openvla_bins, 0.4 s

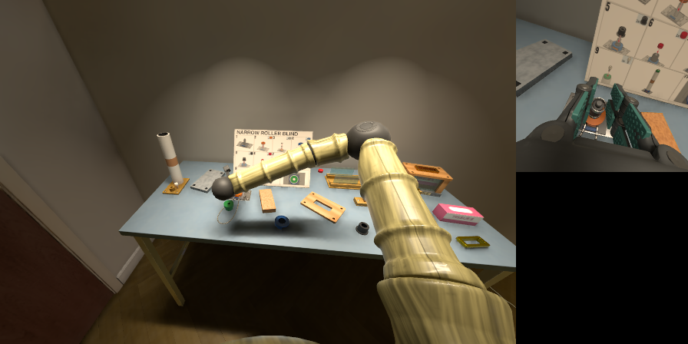R -105 52 852, 8 -3 100, 100 6 -8, 25. Head -11 34. Camera 607, 0 -83 -56

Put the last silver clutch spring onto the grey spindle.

128 143 138 128 128 128 38 128 128
